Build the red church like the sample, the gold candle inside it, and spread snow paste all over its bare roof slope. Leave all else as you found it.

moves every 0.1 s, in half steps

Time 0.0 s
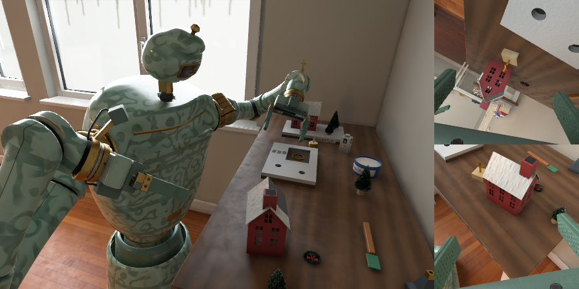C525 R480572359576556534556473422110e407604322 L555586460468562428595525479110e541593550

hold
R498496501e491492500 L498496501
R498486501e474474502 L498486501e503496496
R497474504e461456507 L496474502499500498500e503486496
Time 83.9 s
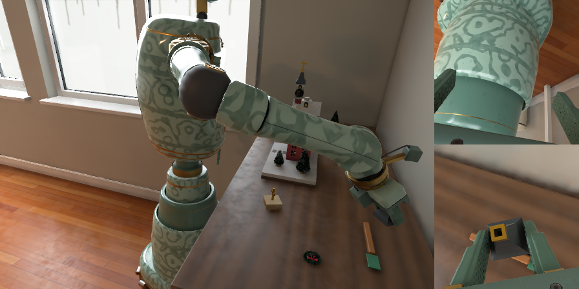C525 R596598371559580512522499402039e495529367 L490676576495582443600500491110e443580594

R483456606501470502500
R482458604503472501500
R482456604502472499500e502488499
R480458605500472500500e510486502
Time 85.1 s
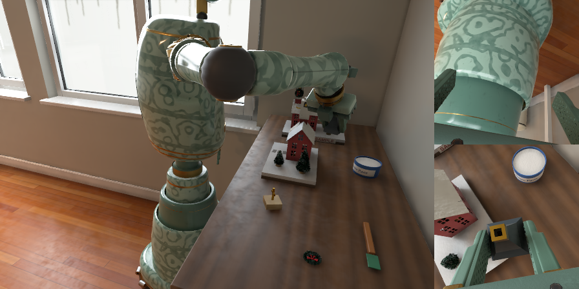C525 R585570438541580545574500433039e507521370 L490676576495582443600500491110e443580594

R478456601502472499500
R480456600500474500500
R480458600500474500500e564468537
R480458600501474502500
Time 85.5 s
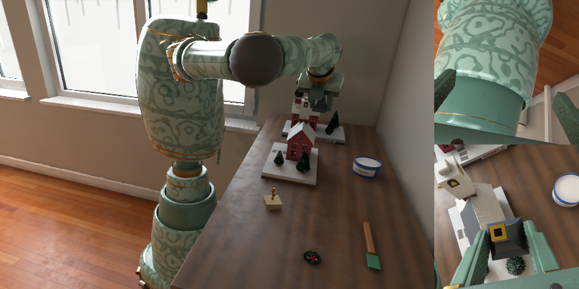C525 R582561460532580552586499448039e519515376 L490676576495582443600500491110e443580594

R480460592503474501500
R484466578502478499500
R488476556502484499500
R492484533
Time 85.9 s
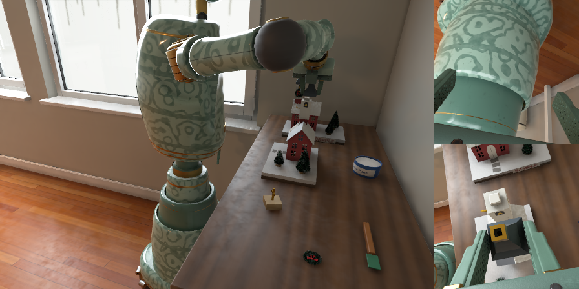C525 R579554476523579556593500463039e529511384 L490676576495582443600500491110e443580594

R496490518500496500500
R498494513500496500500
R499496507
R499498503
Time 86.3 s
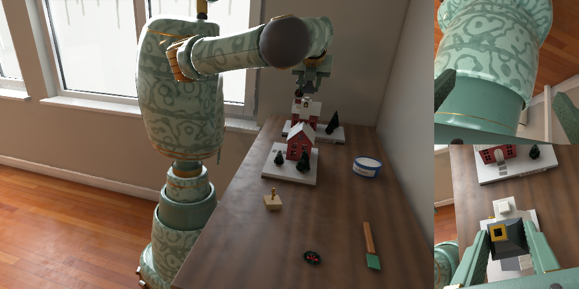C525 R578553479521579557594500465039e531510386 L490676576495582443600500491110e443580594

hold
hold
R507506521
R515512542
R517518554500498500500
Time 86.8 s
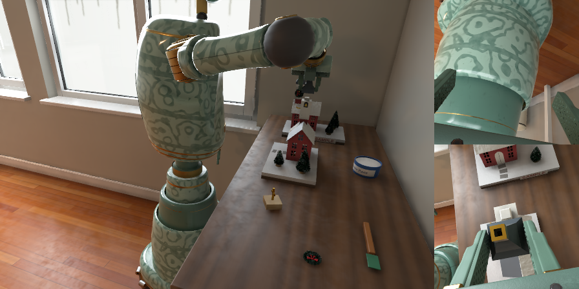C525 R580554483521579557594500465039e535510389 L490676576495582443600500491110e443580594

R516522553
R511524535
R506524515e512500514
R499516503e503498505
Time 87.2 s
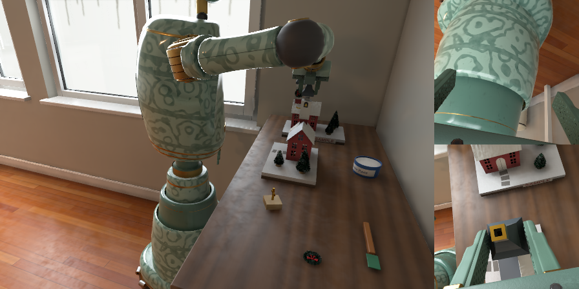C525 R583559491521579557594500466039e541511395 L490676576495582443600500491110e443580594

hold
hold
hold
hold
R500500500
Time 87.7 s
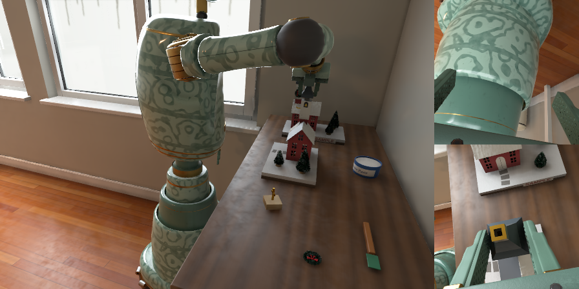C525 R582560491521579557594500466039e541511395 L490676576495582443600500491110e443579594

R500502500499500498500
R500506500
R500508500
R500510500
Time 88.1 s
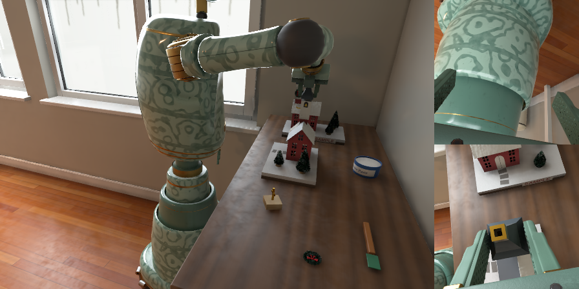C525 R582561491522579557594499466039e541511395 L490676576495582443600500491110e443579594

R500510500
R500512500
R500510500
R500506500
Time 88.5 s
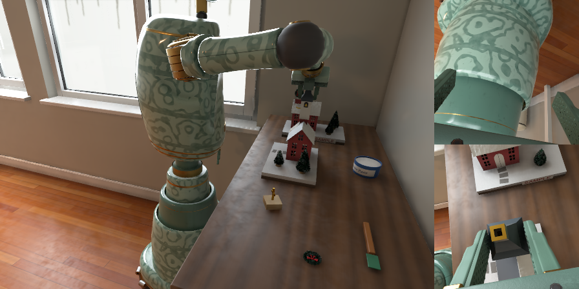C525 R582563491521579557594499466039e541512395 L490676576495582443600500491110e443579594

R500500500
hold
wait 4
R500500500500500500514
hold
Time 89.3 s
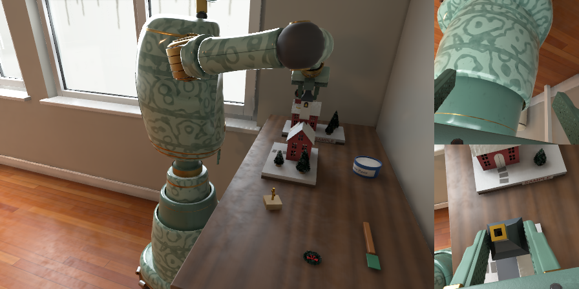C525 R582563491521579557594499466051e541512395 L490676576495582443600500491110e443579594

hold
hold
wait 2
R496474493
R492452480
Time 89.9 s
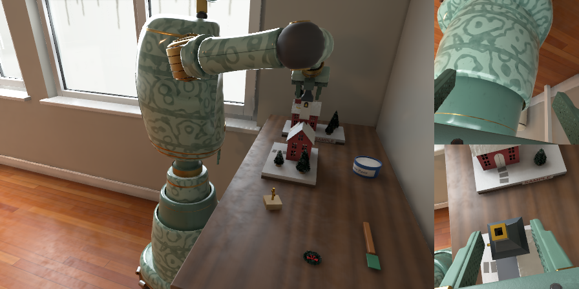C525 R582561491521579557594499466053e541512395 L490676576495582443600500491110e443579594

R478448453498496501500
R468464429496492502496
R460500415496490502500
R457536409496488500496
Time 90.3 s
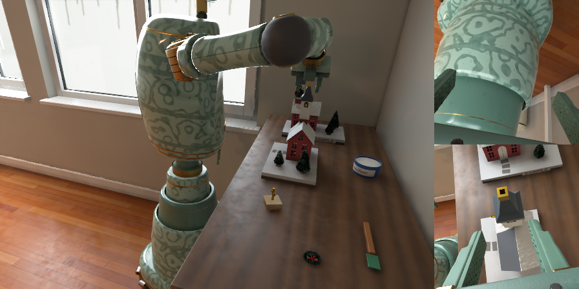C525 R576555478519580556595499470049e530510385 L490676576495582443600500491110e443579594

R455556409494486501500
R455560409495486503500
R453562409495486503500
R453560409495486503496
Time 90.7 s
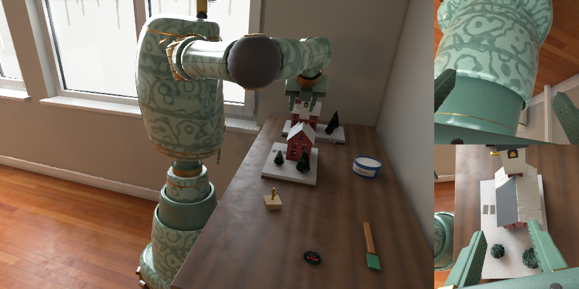C525 R567567459513582555598498479047e514518374 L490676576495582443600500491110e443579594

R455560409494486501500
R455560409494486501500
R455560409494486501500
R455560409495488503495
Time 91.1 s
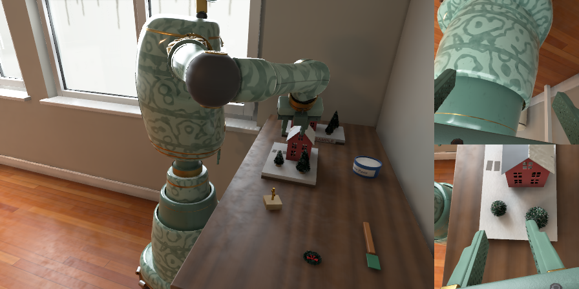C525 R557579440508584553599498489043e497524367 L490676576495582443600500491110e443579594

R455560409495488503500
R455560409495486503500
R457558409494486501500
R459556413494488501497
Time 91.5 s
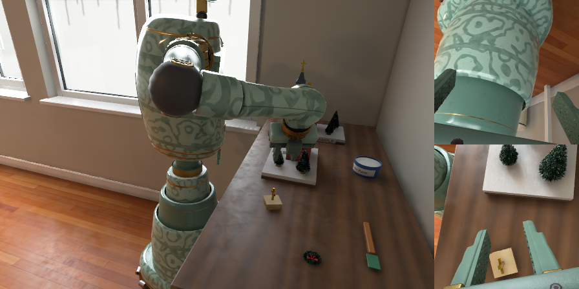C525 R547591421502586551600499498038e482527366 L490676576495582443600500491110e443579594

R464546426494490501500
R473536444496492502500
R482522466496494502500
R491512482
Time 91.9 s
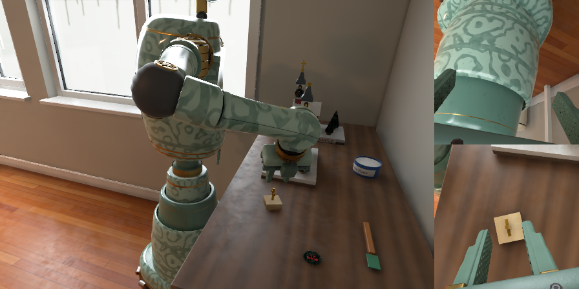C525 R541599409498587548600500504035e476528366 L490676576495582443600500491110e443579594

R496504493
hold
hold
hold
R501518511
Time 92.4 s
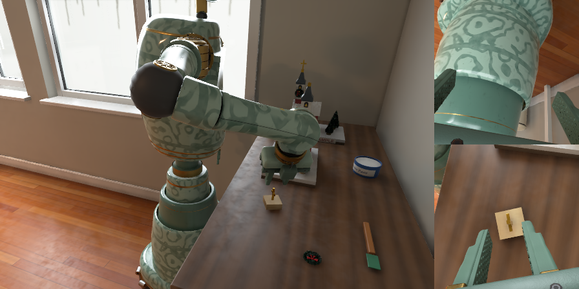C525 R541600408498588548600500505035e476528366 L490676576495582443600500491110e443579594

R501536520502500499494
R500546522
R500546518500500500494
R501540515
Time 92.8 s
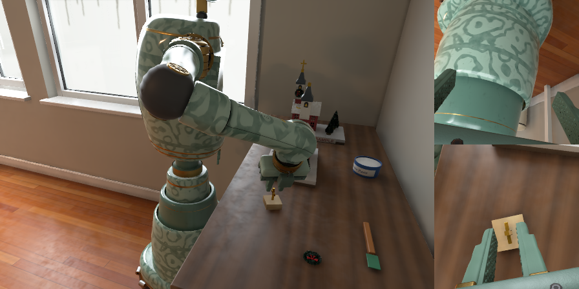C525 R541609412498588548600500505023e481529366 L490676576495582443600500491110e443579594

R498532510500500500496
R500518504
hold
R500500500
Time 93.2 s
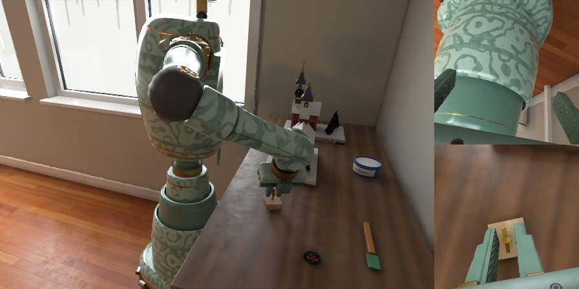C525 R541613413498588548600500505019e483530366 L490676576495582443600500491110e443579594

hold
R500500500500500500493
hold
R500498500500500500495
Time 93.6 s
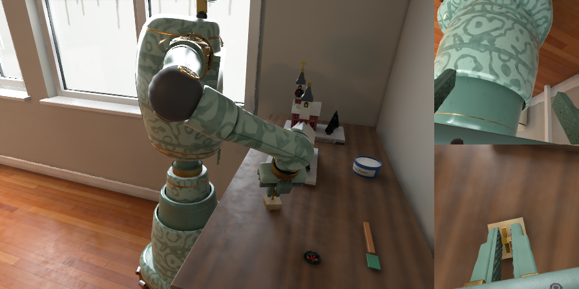C525 R541613413498588548600500505005e483530366 L490676576495582443600500491110e443579594

hold
R500498500500500500497
R500500500
hold
hold
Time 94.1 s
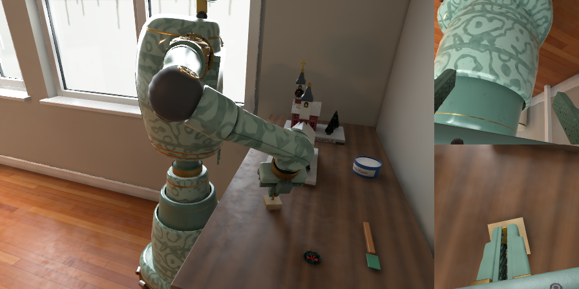C525 R541613413498588548600500505004e483530366 L490676576495582443600500491110e443579594

R500480500
R501456502
R505436509499502498500
R509426522500504500500
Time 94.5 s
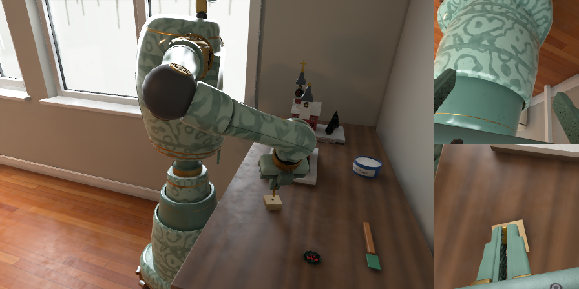C525 R542605414499588548600499504004e480529366 L490676576495582443600500491110e443579594

R522424543500508500500
R532428562501510502500
R539428575500512500500
R539430575502512499500
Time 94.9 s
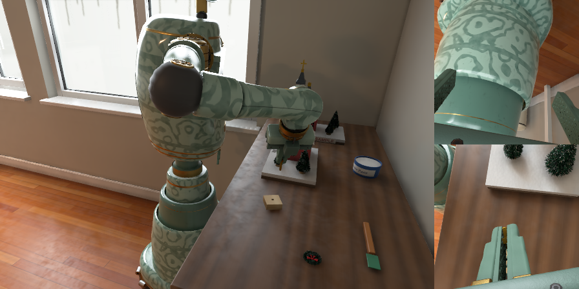C525 R548590425502588548600500497004e485527366 L490676576495582443600500491110e443579594

R539428575502512499500
R540428574502512499500
R540430572502512499500e570474513
R539428575502512499500e573470519
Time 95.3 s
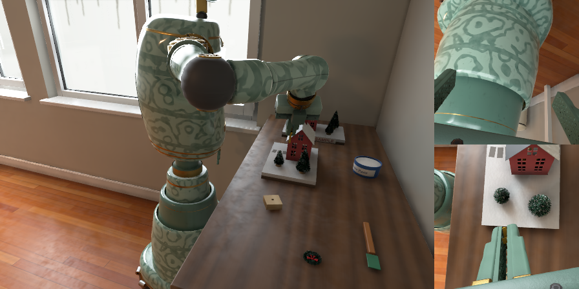C525 R557575441506587548599499489004e499524368 L490676576495582443600500491110e443580594

R538426573500512500500
R538430573500512500500
R540430574502514499500
R540428572502512499500
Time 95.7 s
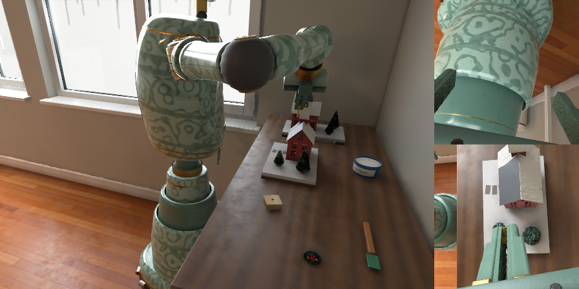C525 R565560456511587547598499480004e515517374 L490676576495582443600500491110e443579594

R538426573502512499500
R538428573502512499500
R537430571502512499500e558452555
R535434567500512500500
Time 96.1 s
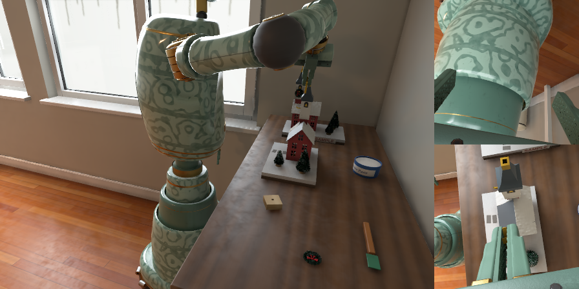C525 R574545471514587547596500471004e529508385 L490676576495582443600500491110e443579594

R529446555500510500500
R521460541502508499500
R513474525
R506486512
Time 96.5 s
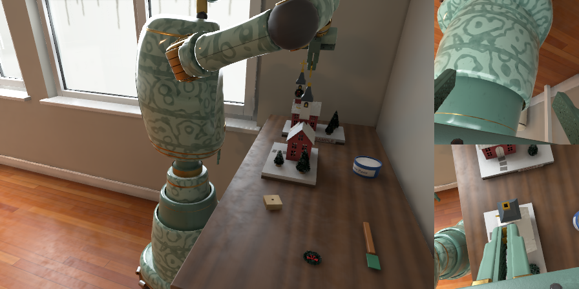C525 R578536480517587546594500466004e536502393 L490676576495582443600500491110e443580594

R505494504
hold
hold
R497500499
R499500503
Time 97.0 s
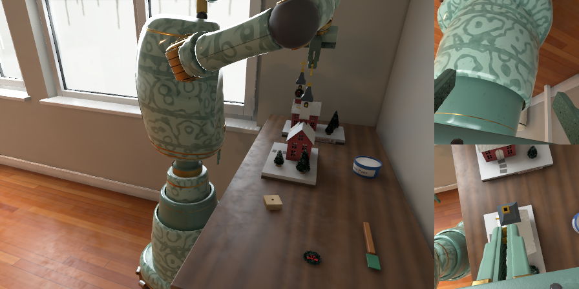C525 R579535481517587547594500466004e536502394 L490676576495582443600500491110e443580594

R506506520
R512512536
R515516546499502498500
R514518545
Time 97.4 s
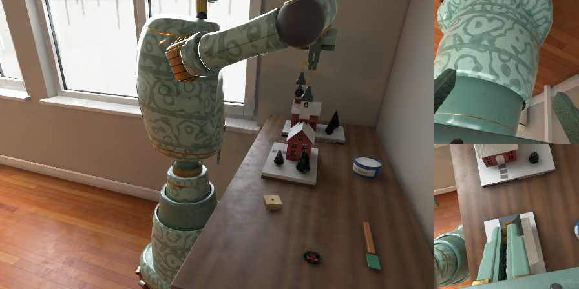C525 R582538488518587546594499465004e540502399 L490676576495582443600500491110e443580594

R508522529
R505524513
R499516503
hold
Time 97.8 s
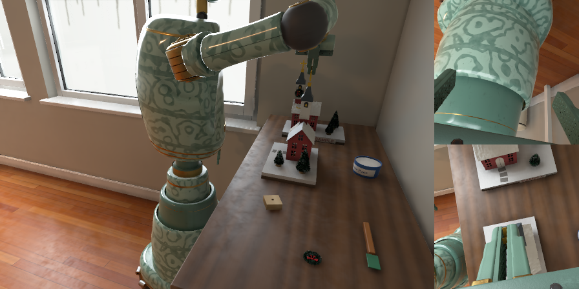C525 R583542491518587546594499465004e543503401 L490676576495582443600500491110e443580594

hold
R500500500
hold
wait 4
R500500500
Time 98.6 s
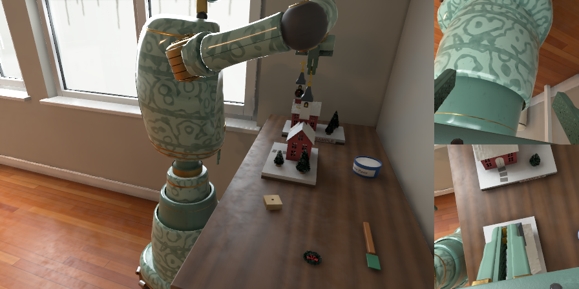C525 R583542491518587546594499465004e543503401 L490676576495582443600500491110e443580594

R500502500501498502500
R500504500
R500506500
R500508500
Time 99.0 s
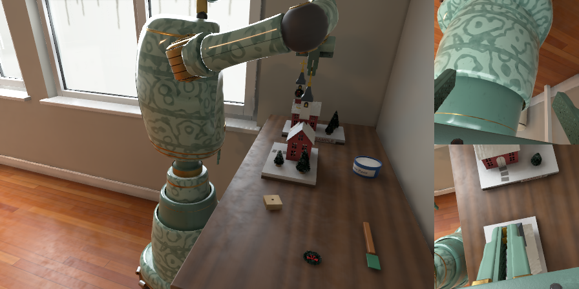C525 R583543491517587547594500466004e543504401 L490676576495582443600500491110e443580594

R500508500
R499508498
R499508498
R500508500
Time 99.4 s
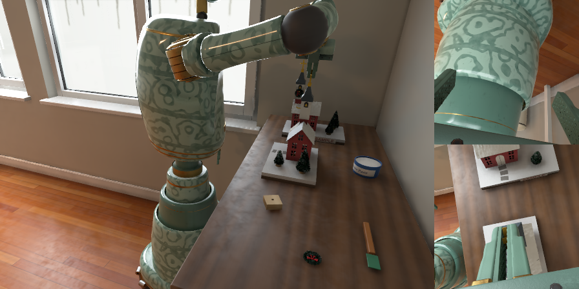C525 R583545491517587547594500466004e544505401 L490676576495582443600500491110e443580594

R498508501
R498508501
hold
R500500500
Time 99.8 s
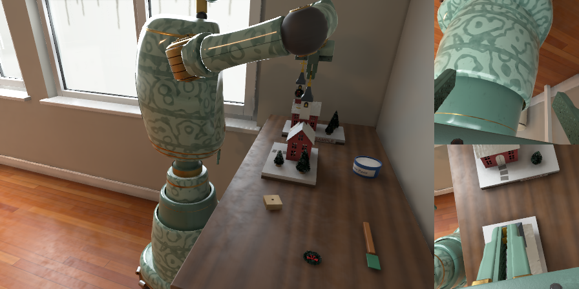C525 R583546491517587547594500466004e544506401 L489676576495582443600500491110e443580594

hold
hold
hold
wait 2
R500500500500500500514
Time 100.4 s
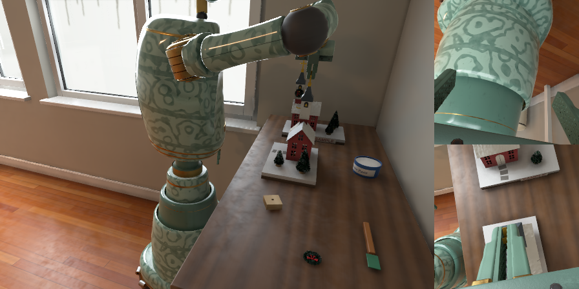C525 R583546491517587547594500466004e544506401 L490676576495582443600500491110e443580594

hold
hold
hold
hold
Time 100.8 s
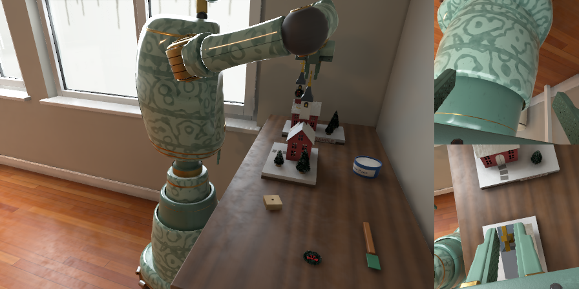C525 R583546491517587547594500466018e544506401 L490676576495582443600500491110e443580594

hold
hold
hold
R498498501
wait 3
R497474490
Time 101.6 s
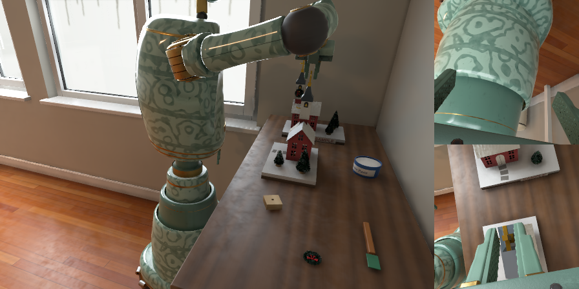C525 R583545491517587547594500466018e544506401 L490676576495582443600500491110e443580594

R492454477500502500503
R487464448500510500500
R480496422500520500504
R478526406501528497500
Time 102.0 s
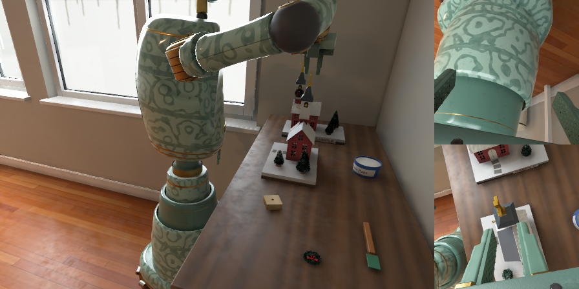C525 R579540479522586545590500457025e537504393 L490676576495582443600500491110e443580594

R479546403501530497503
R478556401502530499500
R478556401500530500504
R476556402499530498500
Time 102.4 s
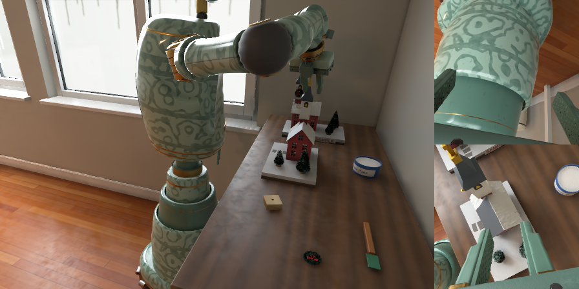C525 R575552459532586540579499438032e521512378 L490676576495582443600500491110e443580594

R476556402499530498503
R476556402501530497500
R477556399501532497504
R477556399500532500500
